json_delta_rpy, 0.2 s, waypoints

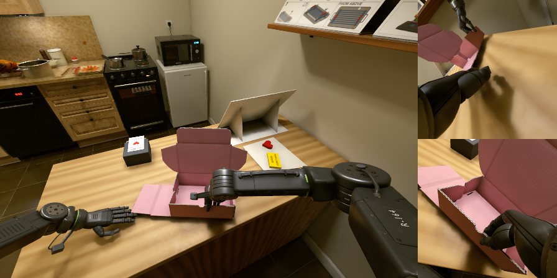R 447 -22 921, -28 13 -95, 96 6 -27, 0, tips 13 35 105, 17 46 106, 4 45 105, -11 42 102, -24 43 91. L 438 332 824, 7 -13 -99, -29 95 -15, 38, tips 46 -74 62, 22 -120 81, 4 -129 86, -15 -122 82, -33 -105 70. Base. Head -4 39. Camera 139 -4 1485, 77 -5 -63, -7 -100 0

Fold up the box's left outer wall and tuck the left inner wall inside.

{"right": {"position": {"x": -9.4, "y": 0.7, "z": -22.9}, "rotation": {"roll": -0.6, "pitch": -7.4, "yaw": 0.0}, "thumb": {"thumb_x": 2.8, "thumb_y": 23.9, "thumb_z": -10.8}, "index": {"index_x": -0.4, "index_y": -11.4, "index_z": -5.0}, "middle": {"middle_x": 0.4, "middle_y": -4.6, "middle_z": -1.6}, "ring": {"ring_x": 1.1, "ring_y": -4.8, "ring_z": -2.3}}, "left": {"position": {"x": 1.8, "y": -2.4, "z": 2.1}, "rotation": {"roll": -1.1, "pitch": -0.4, "yaw": -0.5}, "grip": 0.48, "thumb": {"thumb_x": -1.2, "thumb_y": 0.0, "thumb_z": -1.2}, "index": {"index_x": 0.1, "index_y": 0.0, "index_z": 0.0}, "middle": {"middle_x": 0.0, "middle_y": 0.6, "middle_z": 0.3}, "ring": {"ring_x": -0.1, "ring_y": 0.4, "ring_z": -0.3}, "little": {"little_x": 0.3, "little_y": -0.3, "little_z": -0.5}}, "base": {"forward": -0.4, "left": 0.5, "turn_left": 0.0}}
